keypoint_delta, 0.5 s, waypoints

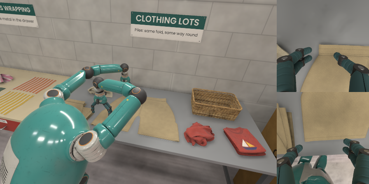R -225 715 879, 0 100 -1, 97 0 -23, 103, tips 0 -61 146, 12 59 147, -12 59 147. L -84 757 1291, 4 98 20, 97 0 -23, 55, tips 0 36 145, 12 -35 146, -12 -35 146. Base. Camera 828, 2 52 85, 100 -4 0

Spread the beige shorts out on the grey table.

R448546520530499493469500507t500513500i500479500m500479500 L500500500505500498496500500t500500500i500500500m500500500 B500500500
